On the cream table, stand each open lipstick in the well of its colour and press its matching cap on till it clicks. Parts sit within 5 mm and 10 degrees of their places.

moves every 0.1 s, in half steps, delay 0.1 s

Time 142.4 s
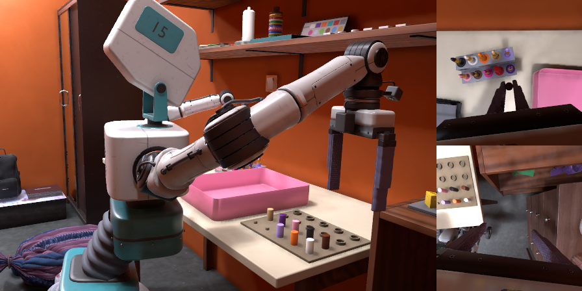C510 R567555435500600500530500405128e507521404 L525582682525594522566500425020e437539655

L492520598501496498500
L494526577
L497526551e510500499
L500516525
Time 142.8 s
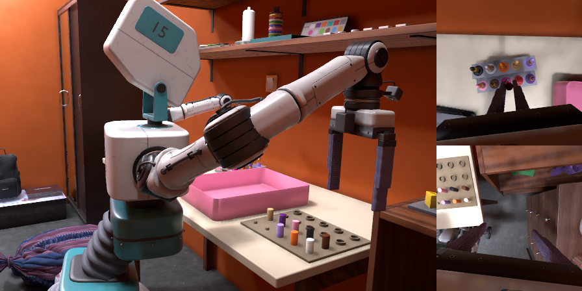C510 R567555435500600500530500405128e507521404 L523586702525594522567499426020e440541654

L501504507
hold
hold
L501502498
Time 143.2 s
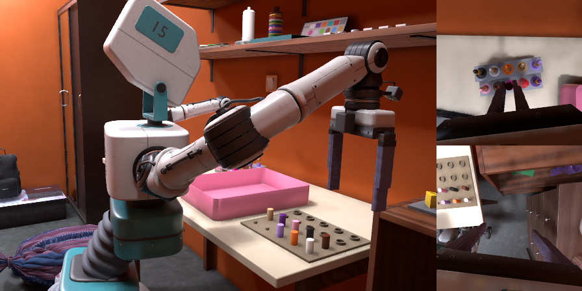C510 R567555435500600500530500405128e507520404 L523588706526594523567500426020e441540654

L501510498
L499520497
L498530499
L500532500
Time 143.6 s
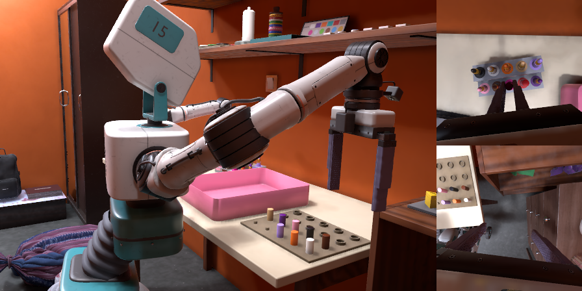C510 R567555435500600500530500405128e507520404 L523591705526594523568500426020e440541655

L500534500
L500532500
L500524500
L501518498
